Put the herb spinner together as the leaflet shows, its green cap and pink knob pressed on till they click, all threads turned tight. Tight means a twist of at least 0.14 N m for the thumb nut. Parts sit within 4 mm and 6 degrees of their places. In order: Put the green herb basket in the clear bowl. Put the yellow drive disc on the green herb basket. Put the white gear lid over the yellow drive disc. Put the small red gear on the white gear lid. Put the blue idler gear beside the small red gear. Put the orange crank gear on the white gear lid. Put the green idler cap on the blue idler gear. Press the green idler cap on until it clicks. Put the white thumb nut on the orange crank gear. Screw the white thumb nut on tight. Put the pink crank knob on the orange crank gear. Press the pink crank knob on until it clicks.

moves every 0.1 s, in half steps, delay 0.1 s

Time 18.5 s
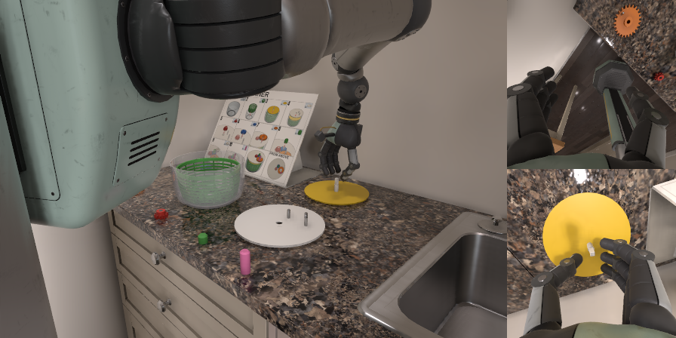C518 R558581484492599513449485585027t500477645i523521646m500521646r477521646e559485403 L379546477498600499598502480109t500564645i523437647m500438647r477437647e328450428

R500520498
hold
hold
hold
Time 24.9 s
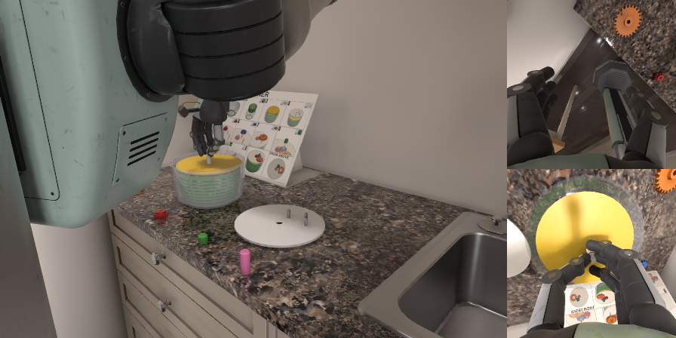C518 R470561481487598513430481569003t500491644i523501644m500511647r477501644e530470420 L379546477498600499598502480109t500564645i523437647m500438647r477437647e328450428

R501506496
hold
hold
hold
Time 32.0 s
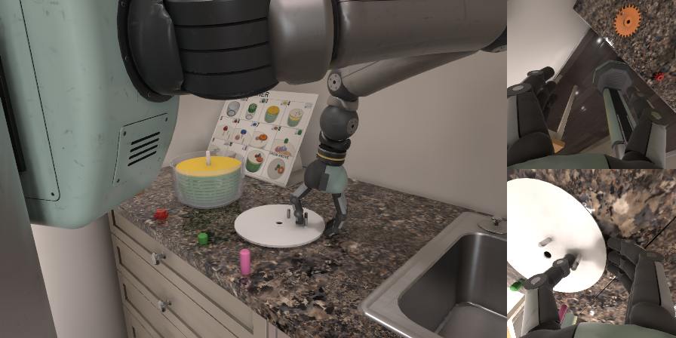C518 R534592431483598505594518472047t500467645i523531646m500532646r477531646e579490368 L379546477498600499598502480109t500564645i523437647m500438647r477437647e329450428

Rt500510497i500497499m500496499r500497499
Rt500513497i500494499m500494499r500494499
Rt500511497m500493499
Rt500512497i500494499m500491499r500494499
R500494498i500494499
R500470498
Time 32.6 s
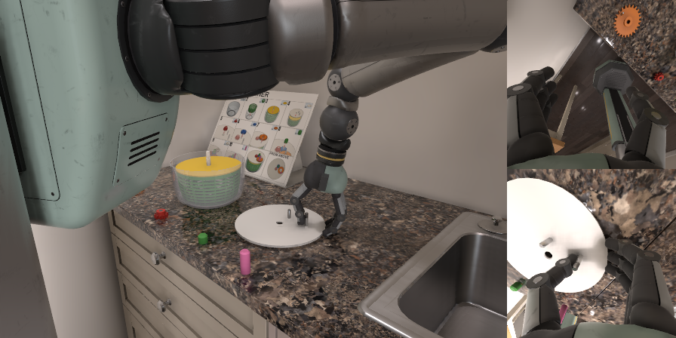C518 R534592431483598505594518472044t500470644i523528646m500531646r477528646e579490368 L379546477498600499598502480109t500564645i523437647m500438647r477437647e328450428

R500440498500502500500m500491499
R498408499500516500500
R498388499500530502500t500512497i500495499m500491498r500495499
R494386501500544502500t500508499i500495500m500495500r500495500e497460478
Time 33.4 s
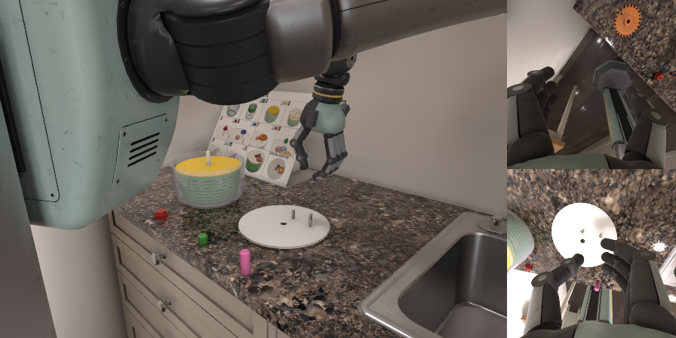C518 R531558432486598512575518437029t500477644i523523646m500524646r477524646e579479361 L379546477498600499598502480109t500564645i523437647m500438647r477437647e329450428

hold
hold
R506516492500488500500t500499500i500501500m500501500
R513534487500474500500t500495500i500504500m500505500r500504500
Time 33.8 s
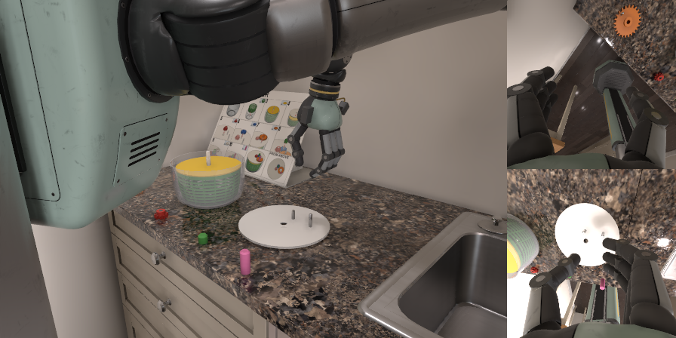C518 R531558433486598512573518434034t500474645i523525646m500525646r477526647e579478362 L379546477498600499598502480109t500564645i523437647m500438647r477437647e329450428

R519546485500462500500t500492500i500508500m500508500r500507500
R519552485502454500500t500489500i500510500m500510500r500510500
R518560488502460500500t500489500i500510500m500510500r500510500
R515564486500470500500
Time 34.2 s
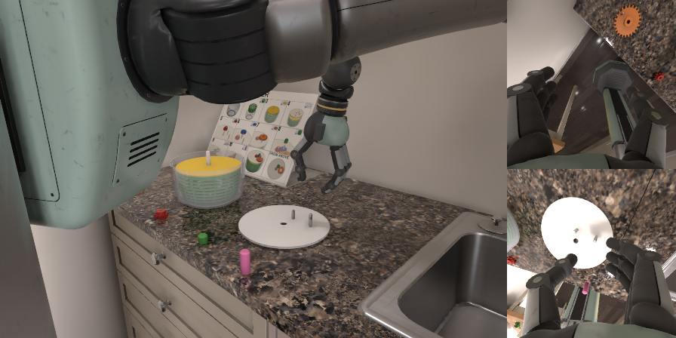C518 R534567430484598508588518456047t500467645i523532646m500532646r477532647e580483361 L379546477498600499598502480109t500564645i523437647m500438647r477437647e329450428

R508554490500482500500
R503538495t500498500
R500520498
hold
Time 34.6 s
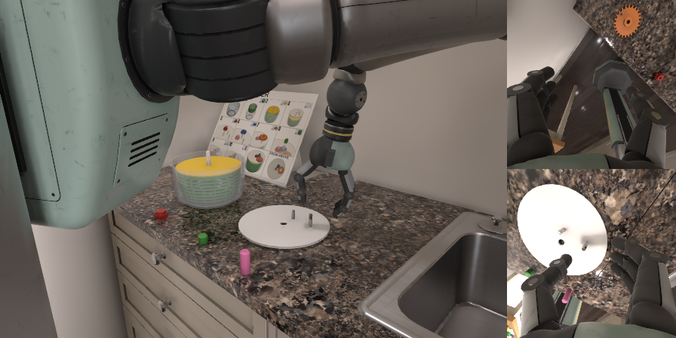C518 R536579429483598505593518469061t500460645i523538646m500538646r477538647e580487362 L379546477498600499598502480109t500564645i523437647m500438647r477437647e329450428

hold
hold
R500514500e498500509
R500532500501502498500e499504513
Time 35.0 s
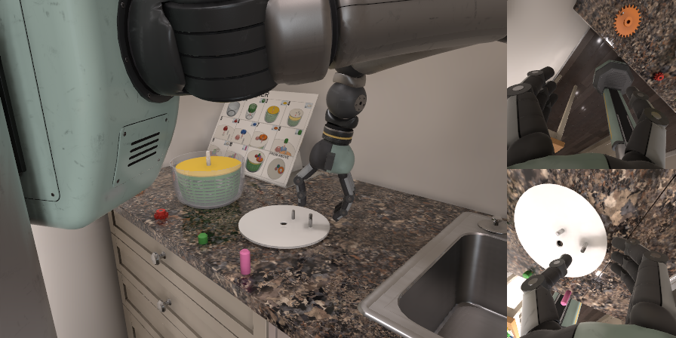C518 R536580429483598506593518469061t500460645i523538646m500539646r477539647e580488362 L379546477498600499598502480109t500564645i523437647m500438647r477437647e328450428

R500540498e497510515
R500540498
R500538498
R500530498
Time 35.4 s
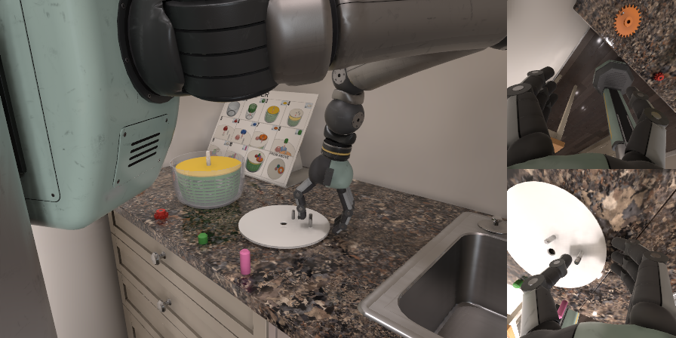C518 R537589429484599506593517468061t500460645i523538646m500539646r477539647e580489364 L379546477498600499598502480109t500564645i523437647m500438647r477437647e328450428

R500518498
hold
Rm500501501
Ri500501501
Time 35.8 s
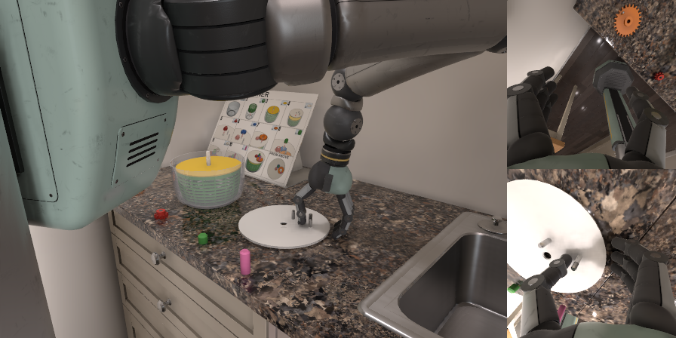C518 R537591429485599506593516468061t500460645i523538646m500538646r477538646e580490365 L379546477498600500598502480109t500564645i523437647m500438647r477437647e329450428

Rt500502500i500499501m500499501r500499501
Rt500505500i500495500m500495500r500495500
Rt500509500i500492500m500492500r500492500
Rt500511500i500489500m500489500r500489500
Rt500502499i500499500m500499500r500499500
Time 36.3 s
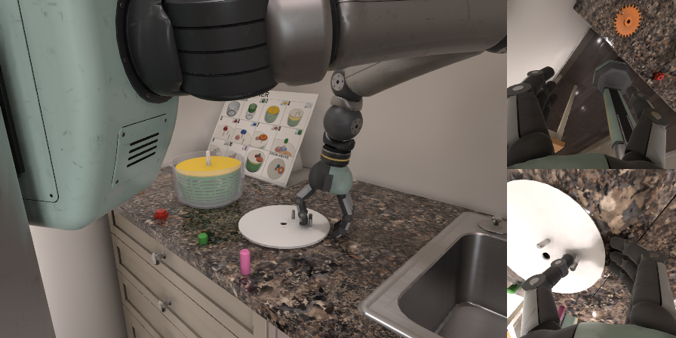C518 R537592429486599506594516468054t500464645i523535646m500535646r477535646e580490366 L379546477498600499598502480109t500564645i523437647m500438647r477437647e329450429

Rt500505499i500499500m500499500r500499500
Rt500509498i500499500m500498500r500499500
Rt500512498i500497500m500496500r500497500
Ri500497499
Rt500513497i500493499m500490499r500493499
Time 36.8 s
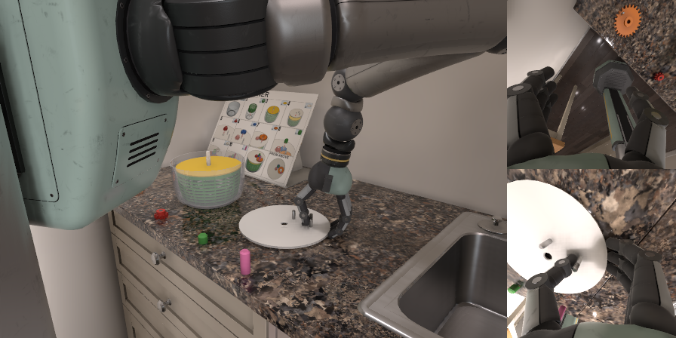C518 R536592429484599506593517468044t500470644i523529646m500532646r477530646e580491365 L379546477498600499598502480109t500564645i523437647m500438647r477437647e329450428

R499502496r500493499
R499490496t500513497r500493499
R499474496m500490499
R500462498
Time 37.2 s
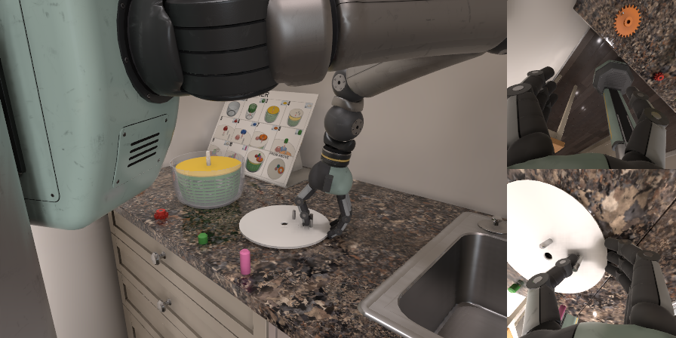C518 R537591429484599506593517468043t500470644i523527646m500531646r477528646e580491365 L379546477498600499598502480109t500564645i523437647m500438647r477437647e329450428

R500464498
R499478496
hold
R500496500500500502500
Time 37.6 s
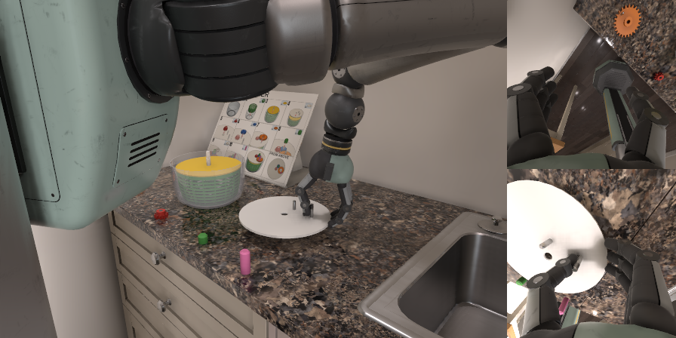C518 R537585429484599506593517468043t500470645i523527646m500531646r477528646e580489363 L379546477498600499598502480109t500564645i523437647m500438647r477437647e328450428

R500498500
R500492498
R499466496500504500500
R498434499500512500500
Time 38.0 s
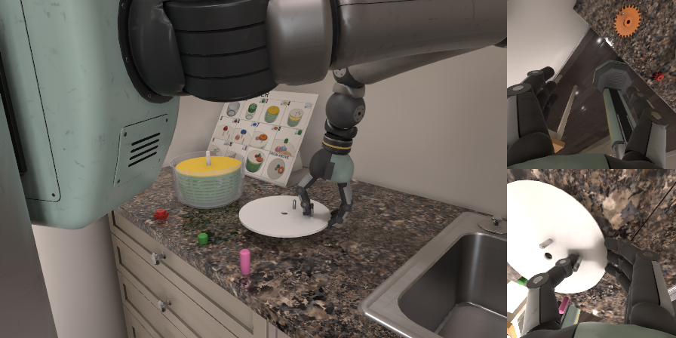C518 R537585429484598506593517468043t500470645i523527646m500531646r477528646e580489363 L379546477498600499598502480109t500564645i523437647m500438647r477437647e329450428

R496402499500528502500e499468480
R492384502500544502500e496462482
R476390510500556500500e491458504
R454414521498564500500e481442531
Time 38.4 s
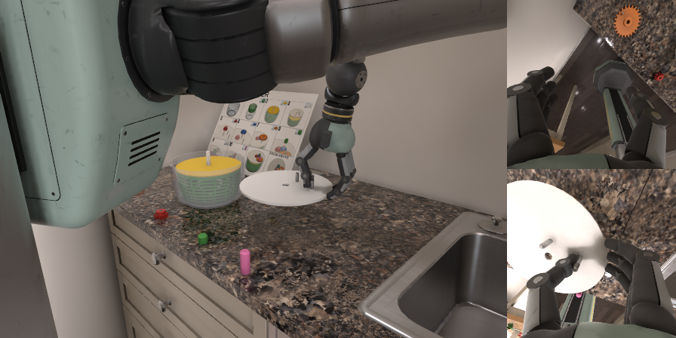C518 R536566429485598510585518450043t500470645i523527646m500531646r477528646e580483358 L379546477498600499598502480109t500564645i523437647m500438647r477437647e328450428

R429442537498570500500e470436564
R410466547500570500500e458446592
R401482550500570500500e448454604
R399488550500570502500e430442606
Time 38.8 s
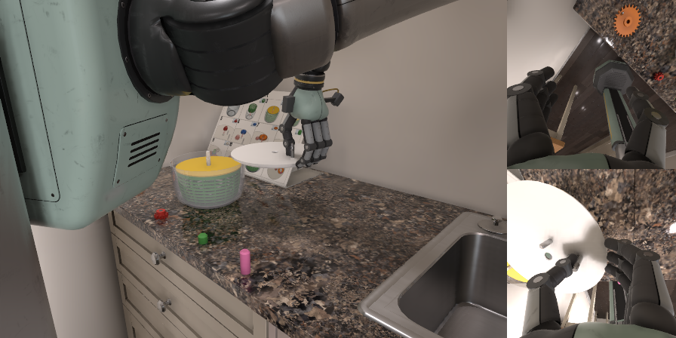C518 R523553436492599515551517416043t500470645i523527646m500531646r477528646e574471370 L379546477498600499598502480109t500564645i523437647m500438647r477437647e329450428

R400490548500570502500e418446605
R403488549500570502500e411462603
R401488550500570502500e398468600
R399488552500570500500e383462589
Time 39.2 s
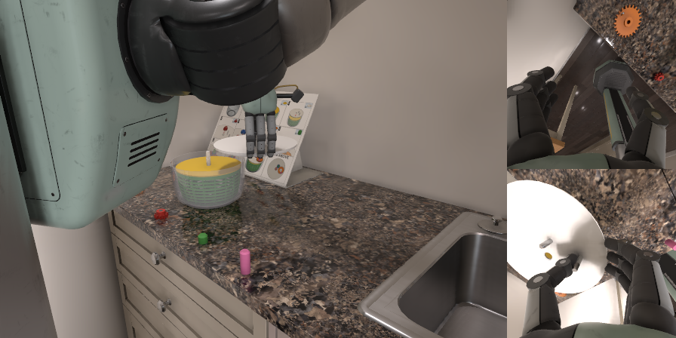C518 R501551448500599516501516401043t500470645i523527646m500531646r477528646e557459394 L379546477498600499598502480109t500564645i523437647m500438647r477437647e329450428

R394488555500570500500e372472585
R388488557502566500500e361474571
R390492556502560501500e362486561
R403498549502554501500e373498546
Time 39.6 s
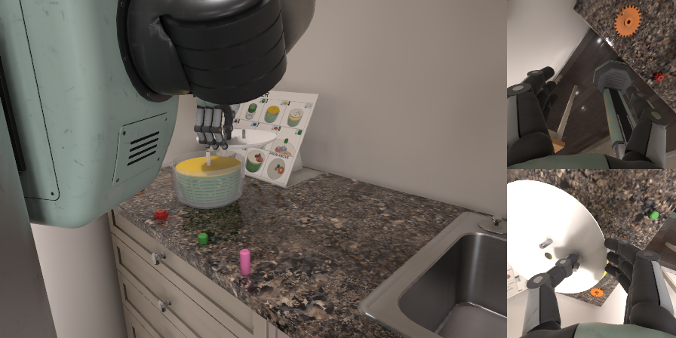C518 R478548460508599513453515413043t500470645i523527646m500531646r477528646e529452411 L379546477498600499598502480109t500564645i523437647m500438647r477437647e329450428

R435516531500540502500e409506531
R474532512502524500500e451514520
R496524501e482516512
R503506497502502501500e497508505
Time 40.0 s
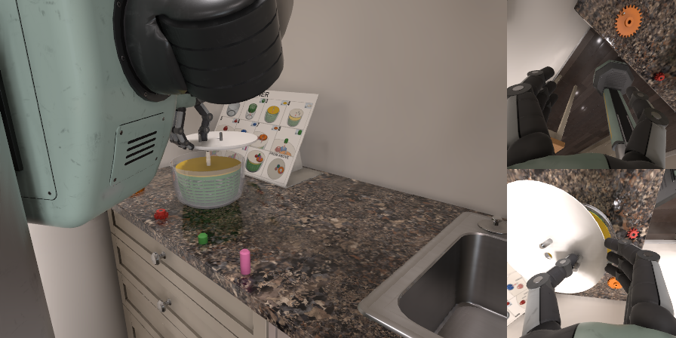C518 R462552468512599510429515431043t500470645i523527646m500531647r477528646e510453419 L378546477498600499598502480109t500564645i523437647m500438647r477437647e329450428

hold
hold
R499498496
hold
